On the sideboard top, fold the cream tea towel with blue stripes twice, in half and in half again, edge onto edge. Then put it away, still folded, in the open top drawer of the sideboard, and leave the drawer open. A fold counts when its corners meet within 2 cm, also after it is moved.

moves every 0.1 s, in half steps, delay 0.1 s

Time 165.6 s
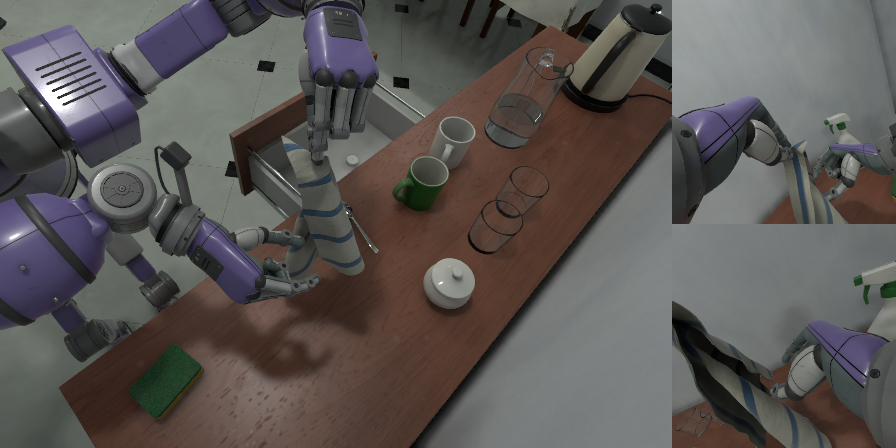C559 R498617306582547533537500407026t515518625i516575626m506544574r490540566e393597265 L501579319494585448476549583000t515463625i517450625m507455563r490457556e467594413

hold
hold
hold
hold
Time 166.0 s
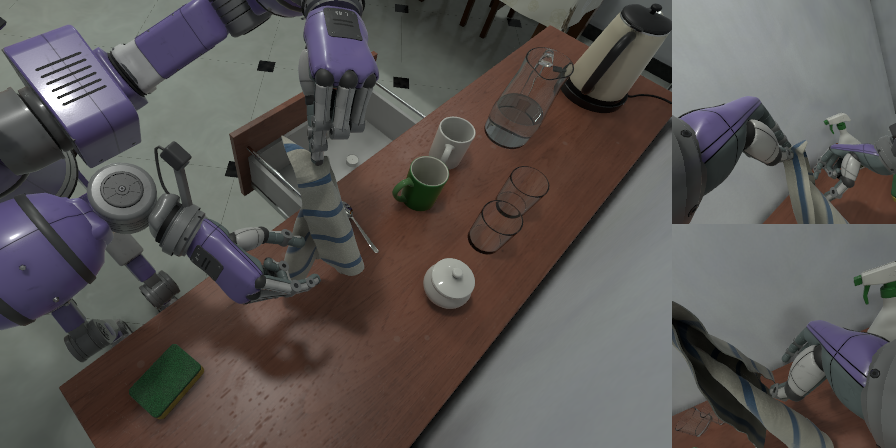C559 R498617306582547533537500407026t515518625i516575626m506544574r490540566e393597265 L501579319494585448476549583000t515463625i517450625m507455563r490457556e467594413

R510504501t500503500i500498500
R521508505t500510499i500492499m500500499r500500499
R526512506t500503500i500497500m500500501r500500501
R525512505r500500501
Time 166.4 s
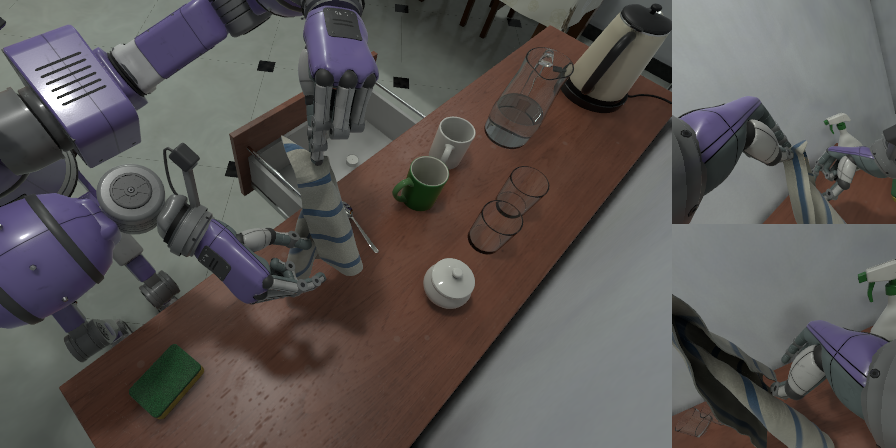C559 R502619306582547533537500407018t515524624i516571625m506543574r490540566e395599267 L501579319494585448476549583000t515463625i517450625m507455563r490457556e467594413

R524510503m500500501r500500501 L500500500
R524510503i499501500
R525512505
R523510506
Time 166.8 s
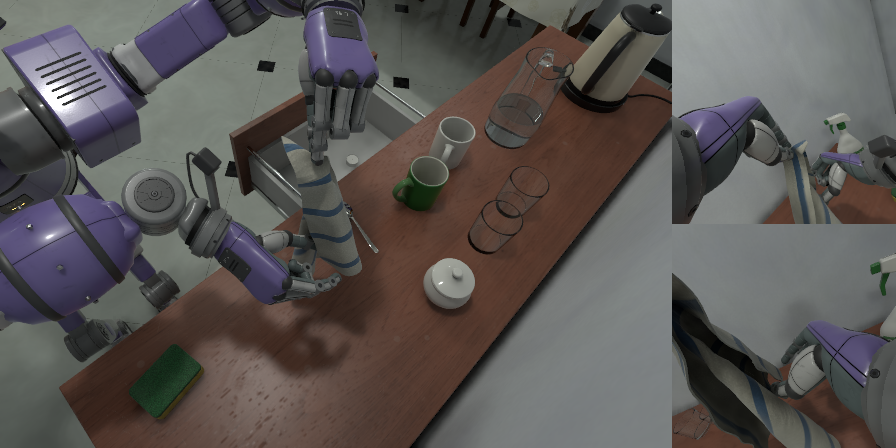C559 R507621307582547533537500407021t515522625i515572626m506543575r490540567e398601271 L501579319494585448476549583000t515463625i517450625m507455563r490457556e467595413

R515506503
hold
hold
hold
